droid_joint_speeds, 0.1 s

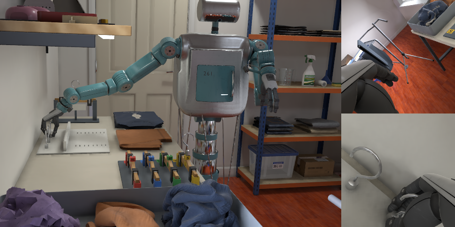R joints -12 47 53 46 22 -47 31, 121 -835 25, 0 0 -100, 2 -100 0, 9, tips 15 34 125, 24 57 126, 6 59 125. L joints 44 -4 -17 103 -3 -107 16, 545 118 266, 0 0 -100, -100 0 0, 96, tips 15 12 123, 21 -106 124, 4 -106 125. Torso joints 376. Base. Camera 2006 -492 548, -97 14 -21, 13 99 4

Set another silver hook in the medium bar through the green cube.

[-0.19, -0.02, 0.14, 0.38, 0.03, -0.29, 0.06, 1.00, 0.000, 0.000, 0.000, 0.000, 0.000, 0.000, 0.000, 0.000, 0.000, 0.00, 0.00, 0.00, 0.01, 0.00, 0.00, 0.00, 0.00, 0.000, 0.000, 0.000, 0.000, 0.000, 0.000, 0.000, 0.000, 0.000, 0.000, 0.000, 0.000, 0.00]
